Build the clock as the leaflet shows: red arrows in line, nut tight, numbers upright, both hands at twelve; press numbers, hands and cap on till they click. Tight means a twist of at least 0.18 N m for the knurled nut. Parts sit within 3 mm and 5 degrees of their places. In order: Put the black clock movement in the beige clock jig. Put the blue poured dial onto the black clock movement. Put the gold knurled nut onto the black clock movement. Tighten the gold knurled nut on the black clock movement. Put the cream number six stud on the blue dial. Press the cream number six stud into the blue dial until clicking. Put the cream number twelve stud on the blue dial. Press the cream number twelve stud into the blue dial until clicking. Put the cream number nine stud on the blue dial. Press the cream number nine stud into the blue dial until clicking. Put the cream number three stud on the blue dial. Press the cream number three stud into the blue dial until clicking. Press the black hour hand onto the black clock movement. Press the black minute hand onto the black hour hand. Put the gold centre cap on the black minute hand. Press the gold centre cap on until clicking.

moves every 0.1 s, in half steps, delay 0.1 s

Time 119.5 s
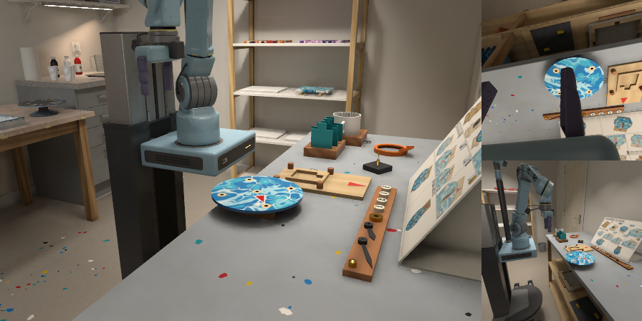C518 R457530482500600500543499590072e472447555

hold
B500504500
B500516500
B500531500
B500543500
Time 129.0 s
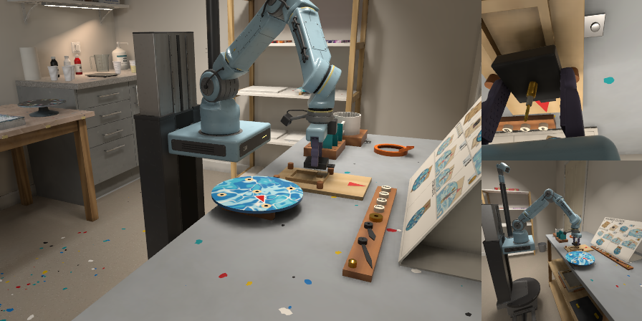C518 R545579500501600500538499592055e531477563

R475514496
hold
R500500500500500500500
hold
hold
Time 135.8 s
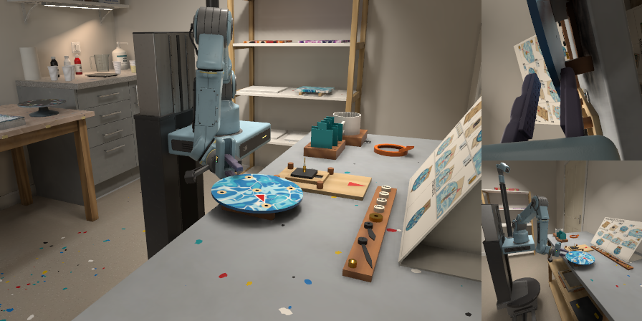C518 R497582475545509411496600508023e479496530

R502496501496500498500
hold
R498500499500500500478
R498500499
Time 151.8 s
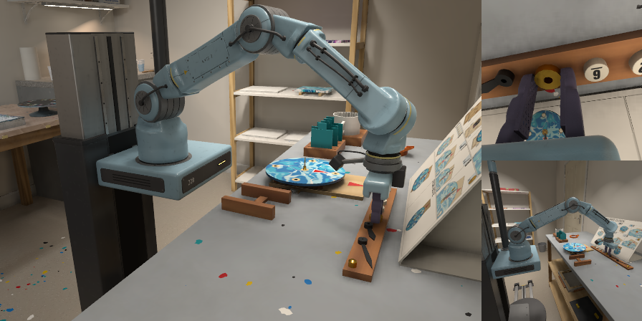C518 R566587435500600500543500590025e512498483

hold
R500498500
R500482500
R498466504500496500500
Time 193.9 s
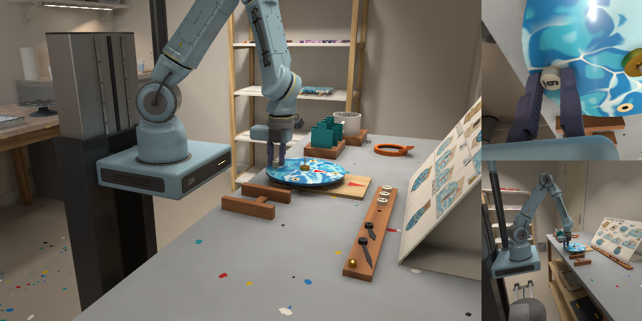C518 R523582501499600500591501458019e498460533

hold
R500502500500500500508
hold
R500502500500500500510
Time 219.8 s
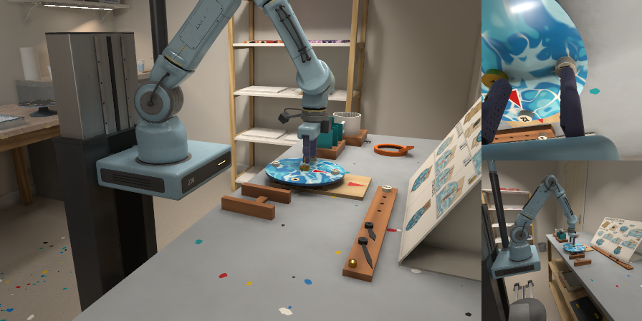C518 R546580510500600502543498590054e500463525

R500514500
R500518500501500498500
R500526500
R500534500
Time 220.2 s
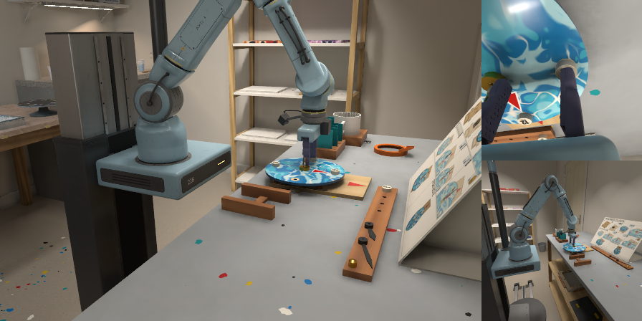C518 R546580510501600502542498591054e501463525

R500538500
R500538500
hold
R500526500
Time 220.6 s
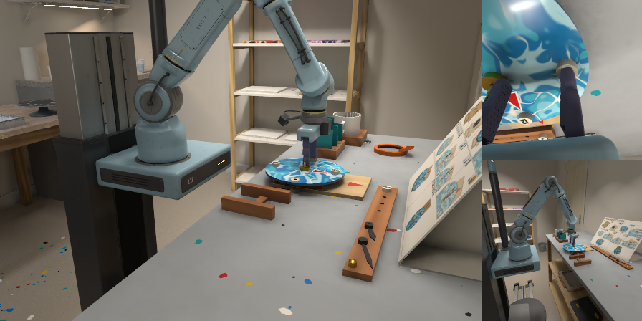C518 R546580510501600501543499591054e501463526

R500516500
R500508500
R500500500502500501500
R500490500
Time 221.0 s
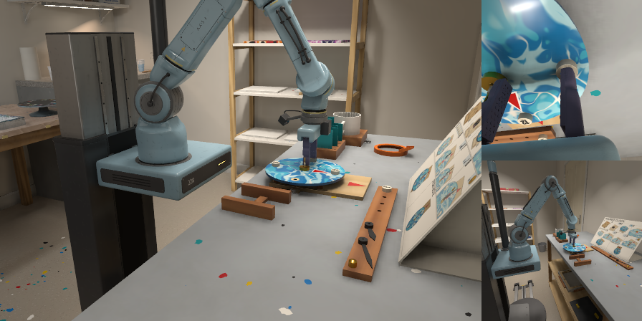C518 R546580510500600501542499591054e501463526

R500482500
R500484500
hold
hold
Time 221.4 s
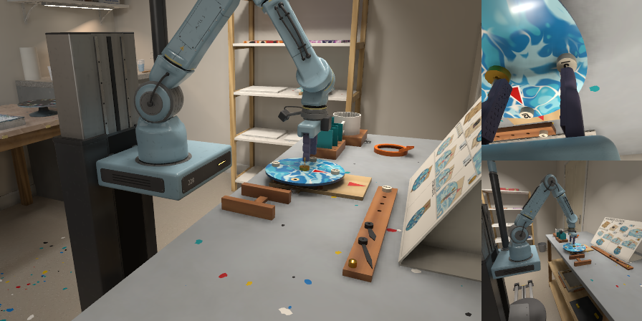C518 R546578510500600502543498590054e499462526

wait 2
R500490500
R505478496500500500473
R526476473
R549484447e522518484
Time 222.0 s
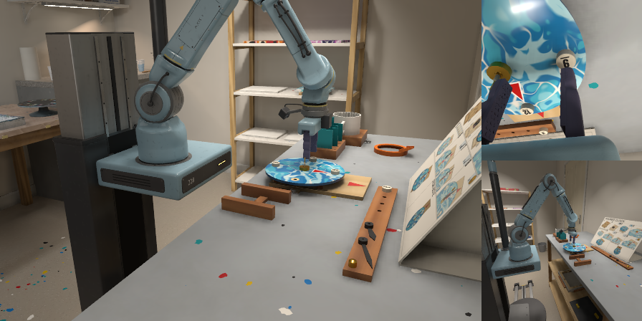C518 R547574509500600502543498590051e498461525

R564500430
R570510424497500501500
R572514420
R574514420
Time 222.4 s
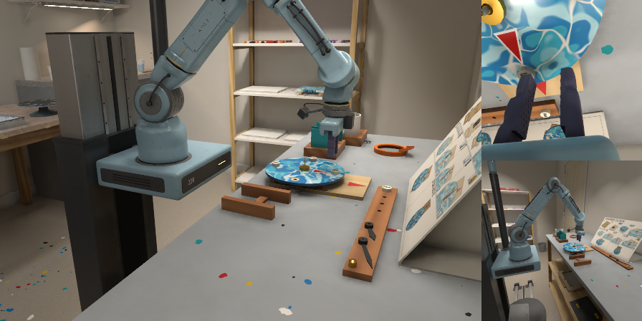C518 R561574494499600501543499591027e508470518

R574516420500502500500
R571516422
R559518436498502499500
R545520454
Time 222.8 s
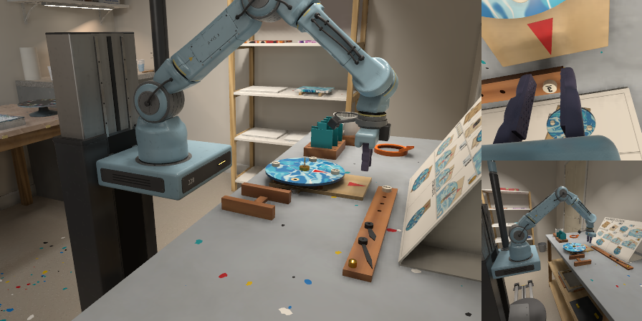C518 R577578477499600501543499590027e517485509

R524512476
hold
hold
hold
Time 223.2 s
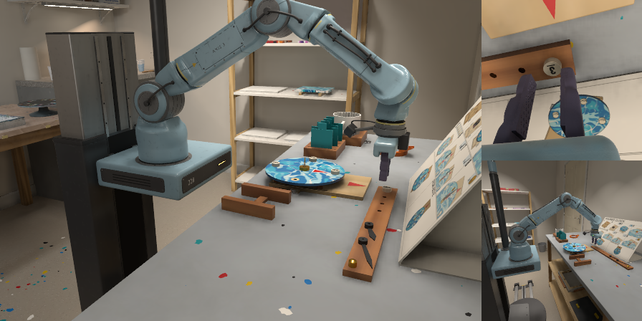C518 R582580473499600501544500590027e519489507

hold
R509518496
R517534493
R513536493
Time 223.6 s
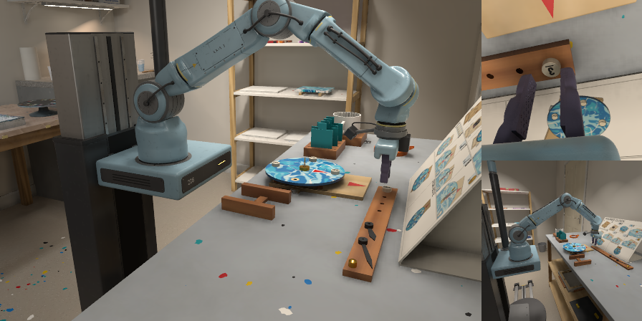C518 R584584472499600501544500590027e521492506

R504524497
R499514497
R497508496
R497504496
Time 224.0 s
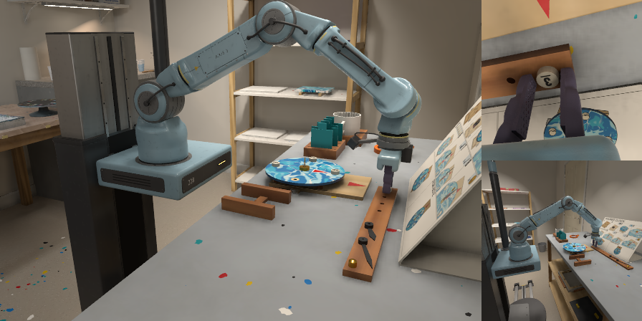C518 R584587471500600501544500590027e522494505

hold
hold
R500500500500500500473
hold
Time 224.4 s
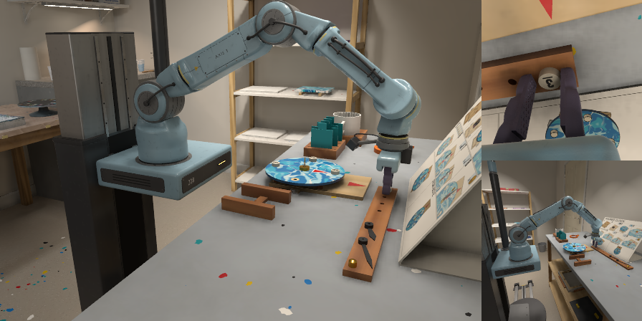C518 R584588471500600501544500590027e522495505

hold
hold
hold
hold
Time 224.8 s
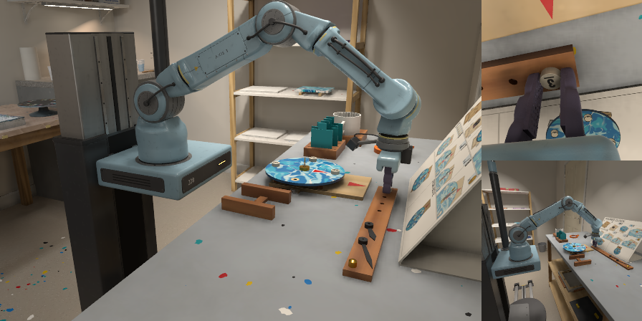C518 R584588471500600500544500590019e522495505

R500496500
R500482500
R495466502
R470462505
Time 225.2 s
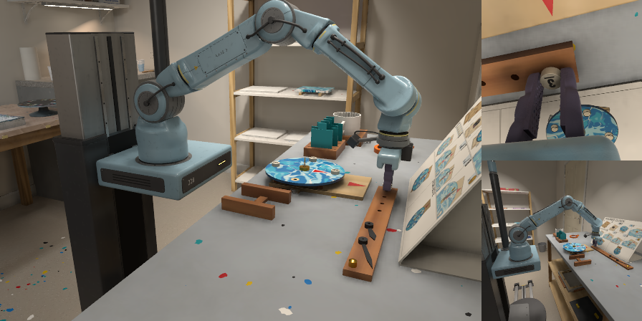C518 R583584471500600500544500590019e521492505

R443468508
R422478511
R409488513
R405492513
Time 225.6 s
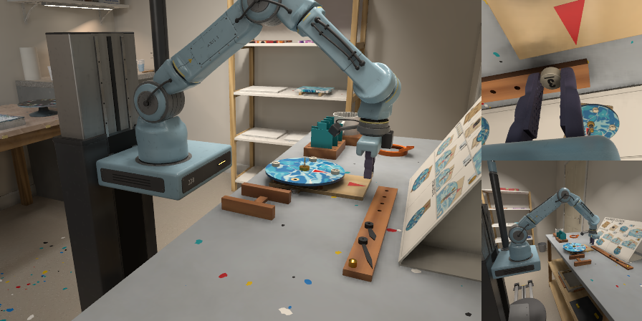C518 R568579473500600500544500590019e512479507

R406492516500498500500
R406492516
R407492514
R407492514
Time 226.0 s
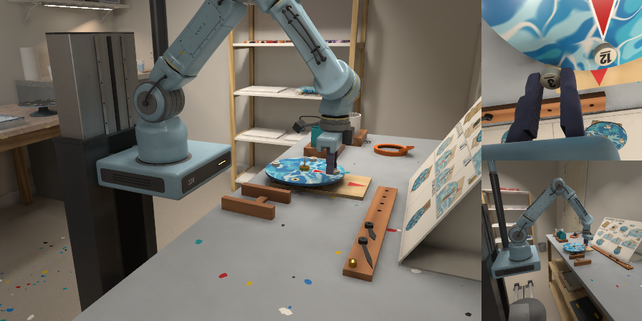C518 R546577476500600500543500590019e500467508

R412494512
R434506510
R460516506
R485514503
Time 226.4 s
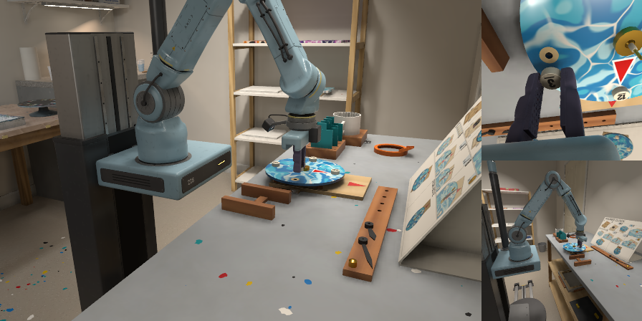C518 R532578478500600500543500590019e492462508

R496504500
hold
R500500500
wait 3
R500508500500498500500
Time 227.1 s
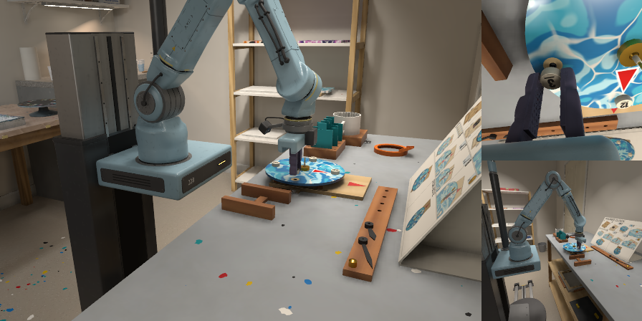C518 R531578478500600500543500590019e492462508

R500516500500496500500
R500516500
R500512500
R500508500
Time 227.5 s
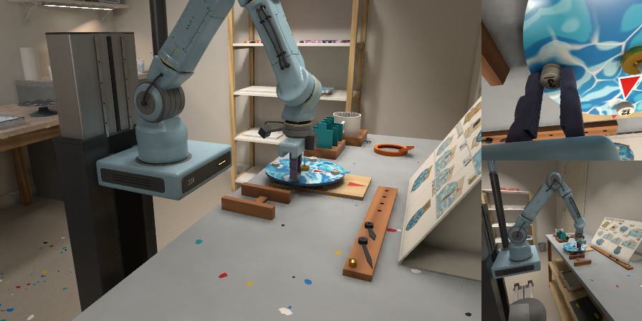C518 R531582478500600500541500591019e494463507

R500506500
hold
R500502500500500500508
hold
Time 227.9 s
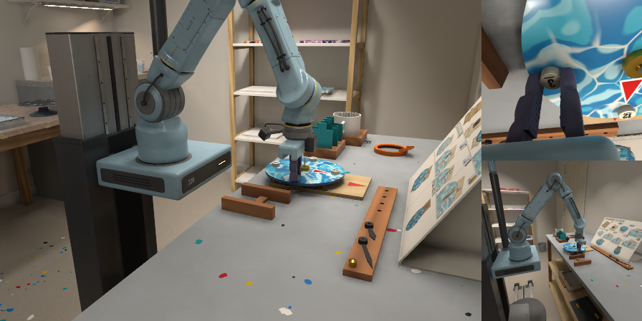C518 R531582478500600500541500591020e495464507

R500500500500500500510
hold
hold
R502500501
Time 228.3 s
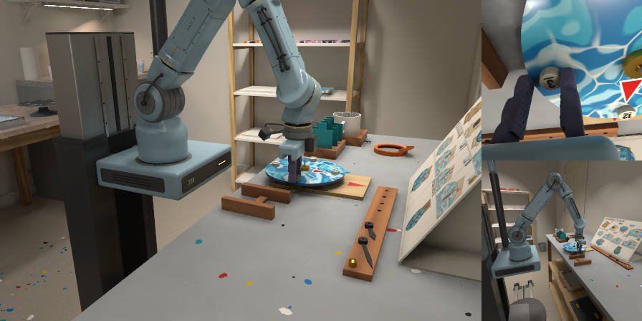C518 R531582478500600500541500591030e495464507

hold
R501498503
R501494503500500500525
R501484503
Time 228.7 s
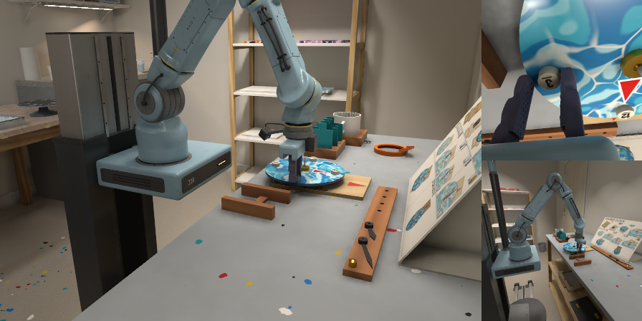C518 R531582479500600500541500591030e494463507

R502478501
R500484500
hold
hold
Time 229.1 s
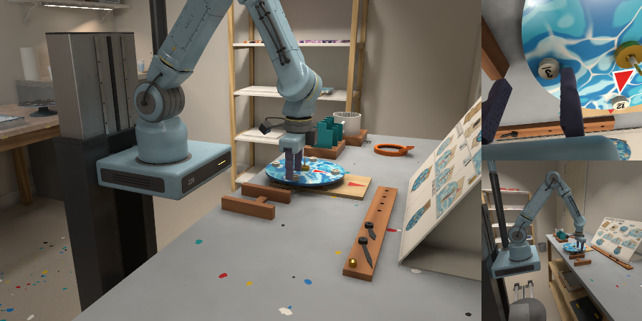C518 R531579479500600500541500591055e493462509

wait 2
R511502522499500502500
R521502545499502502500
R525500552
R522500544497502501500
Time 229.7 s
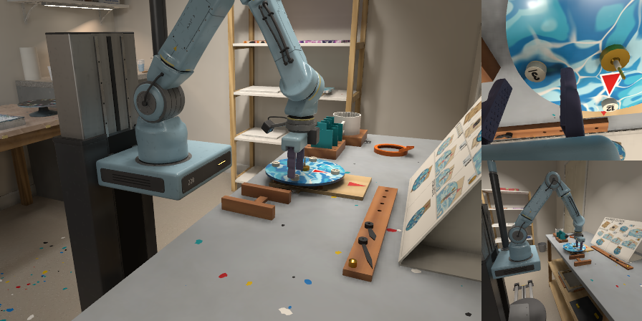C518 R534579485499600500542501591055e495462513

R514506525
R504510509500500500500
R500512500
R500514500
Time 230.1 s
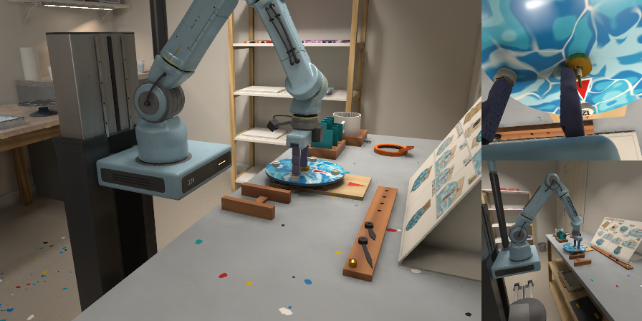C518 R536580490499600499543501590055e497463515

R500516500504500497500
R500520500508500498500
R500524500508500498500
R500530500509500496500
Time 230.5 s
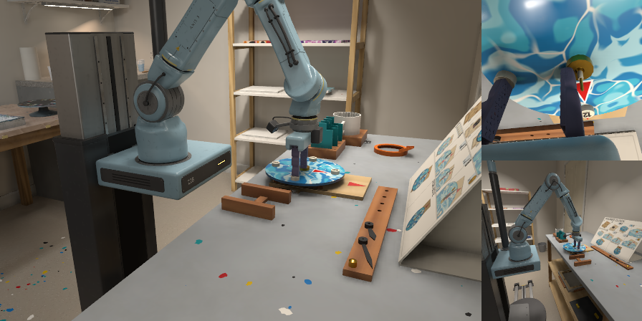C518 R537581490500600500543500590054e497463514

R500536500512500495500
R502540501514500494500
hold
R502540501513498498500
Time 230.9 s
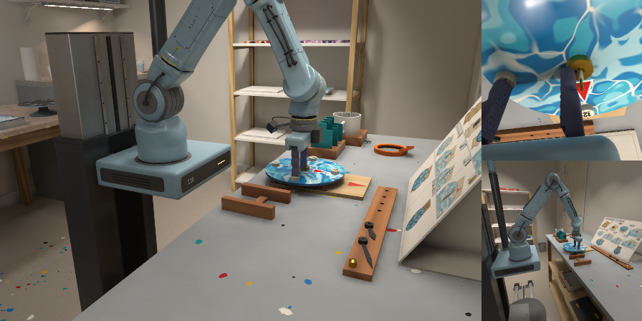C518 R537580490502600501543498590054e496463513

R502530501506498501500
R502516501501500503500
R502508501502500501500
R500500500501500498500
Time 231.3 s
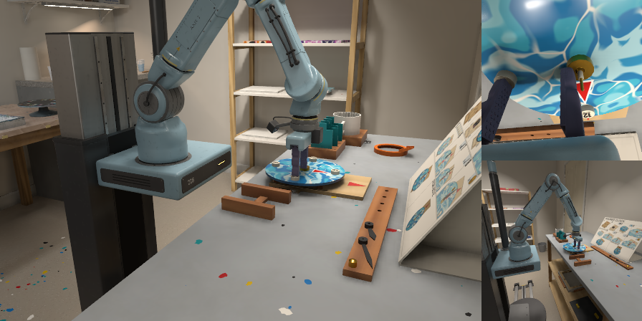C518 R537581490498600498543502590055e497463516

R500490500
R500482500
R500486500
hold
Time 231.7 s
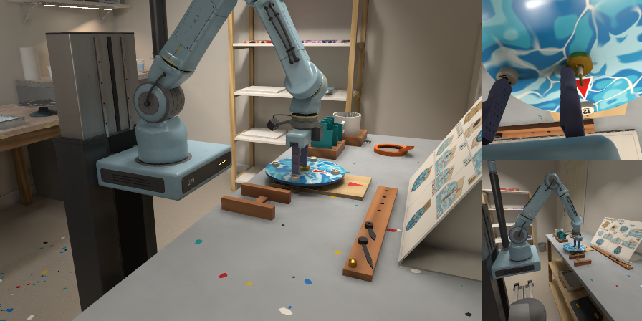C518 R536578490499600499543502590055e495461516

hold
hold
hold
R500488500
R503478495500500500468
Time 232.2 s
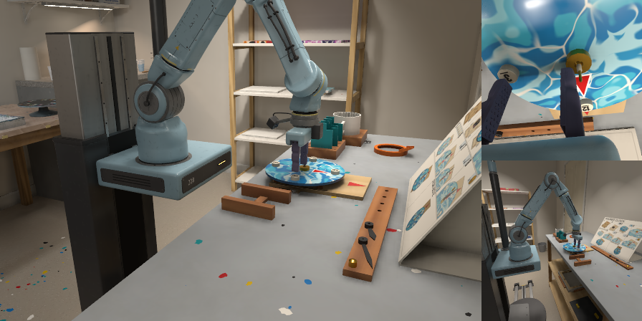C518 R537577490499600499543501590055e495461516

R511476470500512500500
R522482442502524501500
R529494420502530501500
R531504412500536500500
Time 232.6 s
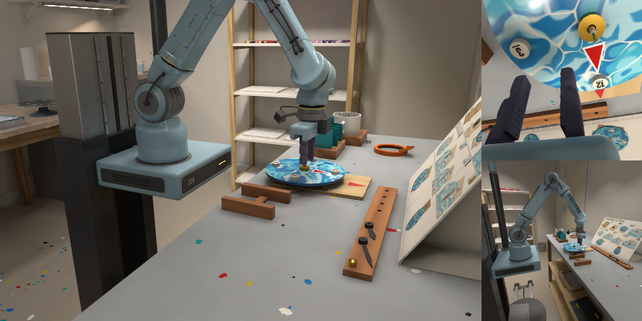C518 R541573479499600500556501583022e496463513

R533510409500538500500
R534510407501536498500
R534510407499536497500
R532510410498536499500
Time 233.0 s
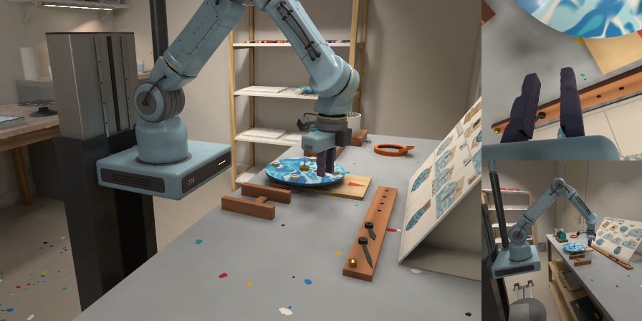C518 R549575459499600500577500564023e503472503

R533510409500536500500
R534510407501536498500
R533510409501538498500
R533510413500536500500
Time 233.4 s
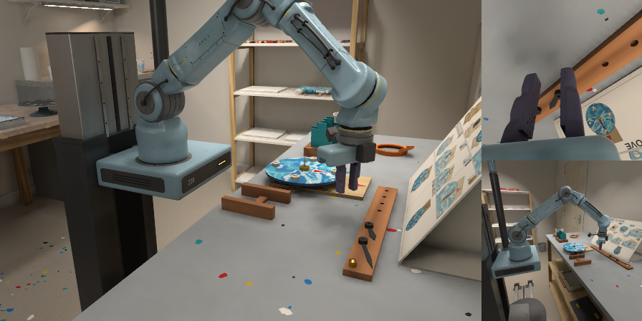C518 R556577439500600501592500540023e510486492

R527514428500528500500
R518516449498520499500
R510510473
hold
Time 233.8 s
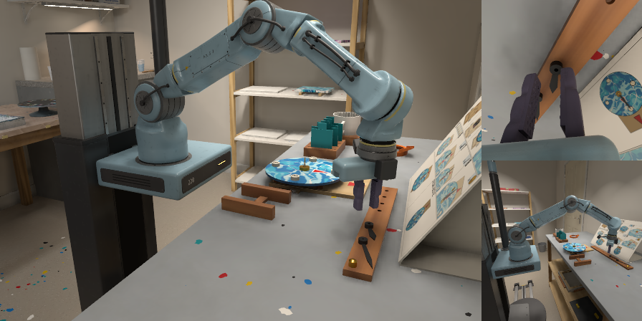C518 R561580427499600501597501525023e513497485

R500500500501500498500
hold
hold
hold
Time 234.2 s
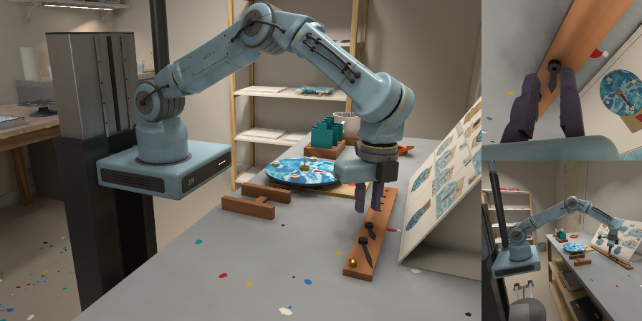C518 R561580427500600501597500525023e513497485

R502508492500520500500
R505518487499540502500
R504522484499546502500
R505520487498542499500
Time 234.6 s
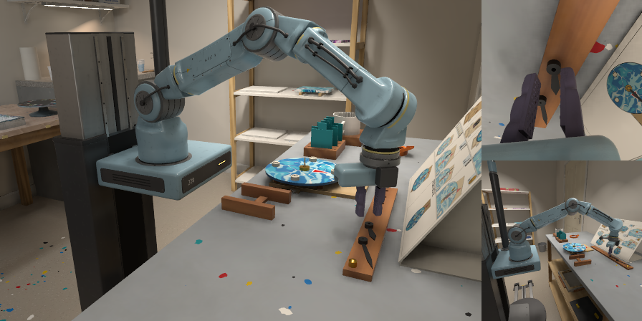C518 R561583424499600501600501501023e515502484

R502522492498526499500
R501522498
R497516501
R495508502500500500478
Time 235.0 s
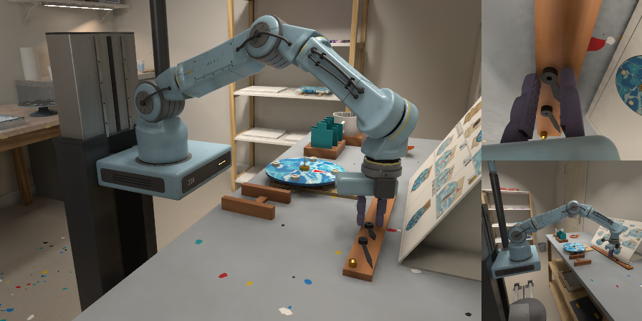C518 R561587423500600500599500490023e517504484

hold
hold
hold
hold
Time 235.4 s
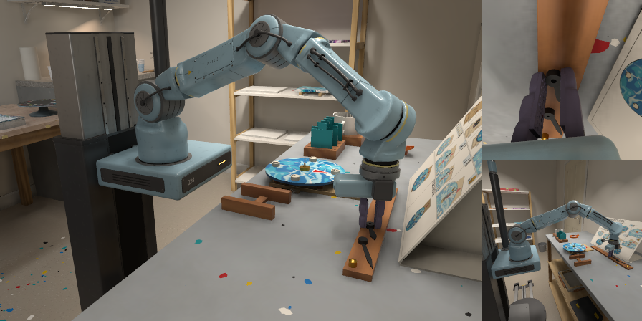C518 R561587424500600500599500490015e516504484

hold
R498498499
R498484499
R498466504500498500500
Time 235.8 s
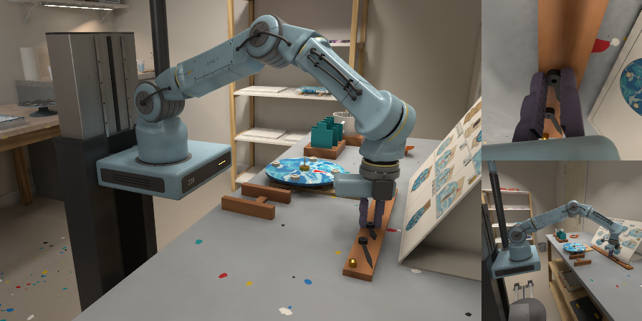C518 R561586423500600500599500490015e516503484

R493460530500486500500
R485464558500472500500e490434544
R478474576502462501500e485428553
R475482589502456501500
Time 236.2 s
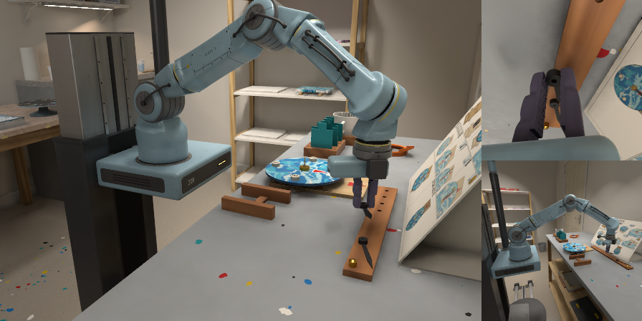C518 R558579434500600500600500508015e514491492

R473486594500454500500
R474486592500454500500
R474488592502454501500
R474488591502456501500
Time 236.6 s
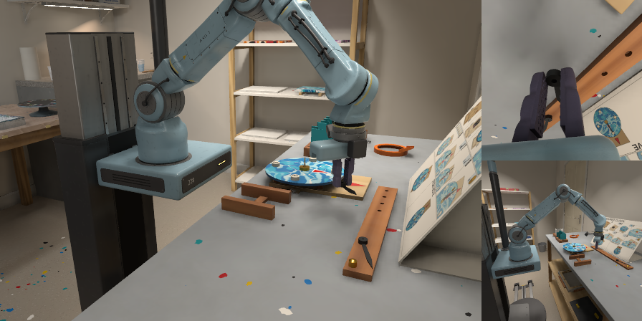C518 R551576455500600500591500542015e507476503

R475488593500456500500
R474486592500456500500
R474488592499454502500
R474488591499454502500
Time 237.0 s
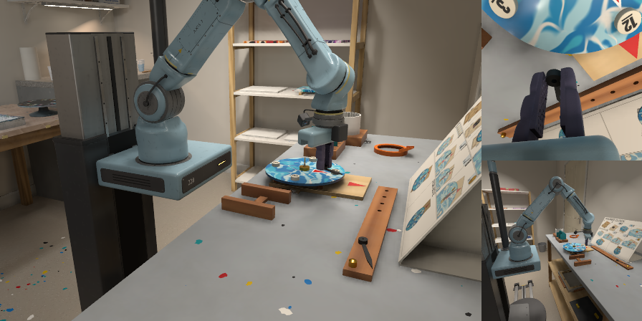C518 R545573475500600500571500571015e499465513

R475488593502456501500
R474490588502458501500
R480502567500468500500
R490514540500480500500
